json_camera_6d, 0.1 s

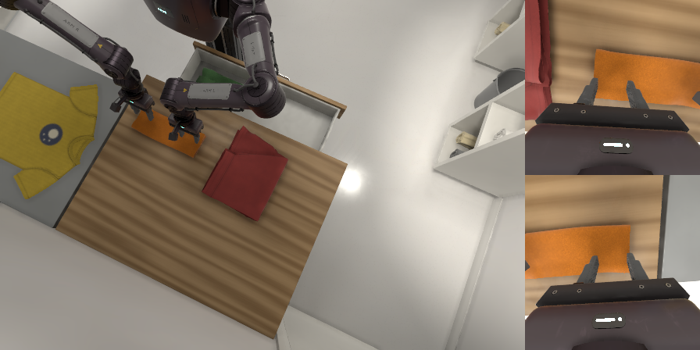R -455 -234 1170, -10 38 92, -90 -43 8, 52. L -276 -145 1154, -9 38 92, -92 -40 7, 53. Base. Camera 2011, 0 -19 -98
{"right": {"position": [-0.455, -0.234, 1.170], "rotation": [-0.424, 0.820, -0.384, -0.900, -0.427, 0.084], "gripper": 0.052}, "left": {"position": [-0.276, -0.145, 1.154], "rotation": [-0.391, 0.838, -0.381, -0.916, -0.396, 0.068], "gripper": 0.053}, "base": [0.000, 0.000, 0.000]}

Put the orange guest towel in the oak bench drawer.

{"right": {"position": [-0.455, -0.228, 1.185], "rotation": [-0.409, 0.831, -0.377, -0.908, -0.412, 0.077], "gripper": 0.052}, "left": {"position": [-0.278, -0.140, 1.168], "rotation": [-0.406, 0.830, -0.381, -0.909, -0.410, 0.077], "gripper": 0.053}, "base": [0.000, 0.000, 0.000]}
